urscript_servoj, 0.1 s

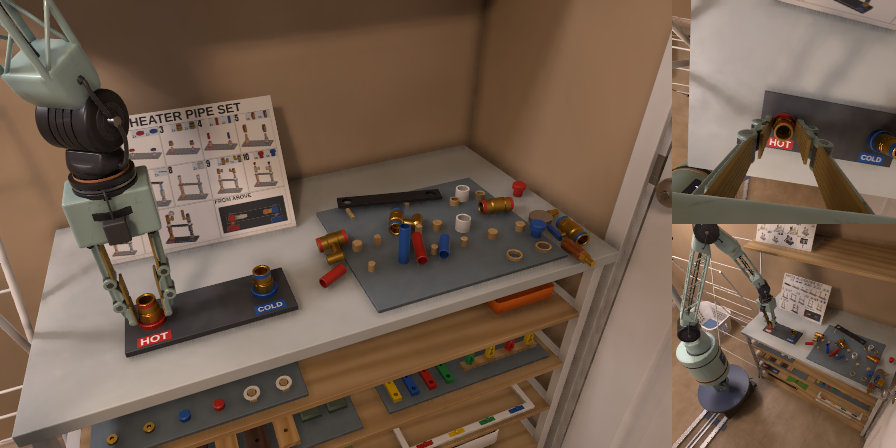R joints -8 27 132 1 21 142, 571 75 54, 0 0 -100, 71 -70 0, 45. Torso joints 11. Base. Camera 137 -496 623, 75 35 -55, 40 -92 -4
servoj([-0.1355, 0.4764, 2.3023, 0.0090, 0.3643, 2.4736])
rq_move(189)
set_torso([0.011])
set_base([0.000, 0.000, 0.0000])

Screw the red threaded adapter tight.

servoj([-0.1359, 0.4769, 2.3014, 0.0061, 0.3659, 2.1191])
set_base([0.000, 0.000, -0.0003])
